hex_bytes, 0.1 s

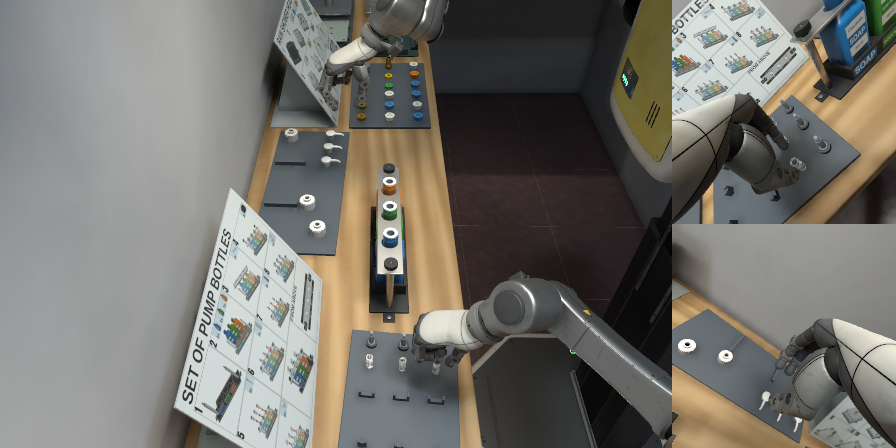R -4 678 1072, 0 100 0, -100 0 4, 33, tips 15 26 134, 26 75 135, 7 75 135, -11 44 71. L 144 851 525, 0 100 -1, 95 0 -30, 15, tips 15 -28 134, 16 -72 135, 7 -47 80, -11 -43 71. Base. Camera 1760, -3 70 71, 100 4 0

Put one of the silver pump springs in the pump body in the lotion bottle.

800800800800800800AD7800800800800800800800800800800800800800802845800800800DAE800800800800800800800800800800800800800800800
